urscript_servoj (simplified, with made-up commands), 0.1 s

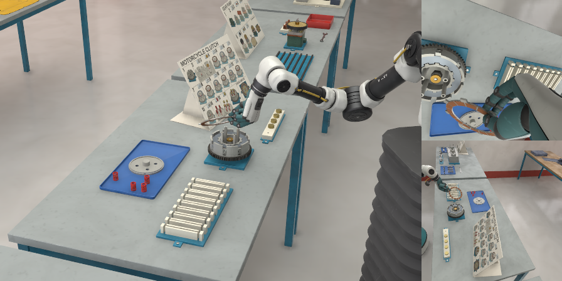R joints 14 38 107 30 -89 -116, 497 -474 217, 67 -57 -48, -10 57 -82, 0, tips 15 40 124, 23 54 125, 6 53 125, -10 43 56, -22 42 50. Torso joints 448. Base. Camera 890 1240 1054, -16 -87 -47, -98 18 1
servoj([0.2383, 0.6661, 1.8647, 0.5269, -1.5590, -2.0301])
rq_move(255)
set_thumb([0.015, 0.040, 0.124])
set_index([0.023, 0.054, 0.125])
set_middle([0.006, 0.053, 0.125])
set_ring([-0.010, 0.043, 0.056])
set_little([-0.022, 0.042, 0.050])
set_torso([0.448])
set_base([0.000, 0.000, 0.0000])

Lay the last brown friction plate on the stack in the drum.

servoj([0.0144, 0.8636, 1.9243, 0.5889, -1.3597, -2.0615])
rq_move(254)
set_thumb([0.016, 0.054, 0.117])
set_index([0.022, 0.047, 0.122])
set_middle([0.005, 0.046, 0.121])
set_ring([-0.010, 0.044, 0.055])
set_little([-0.021, 0.041, 0.051])
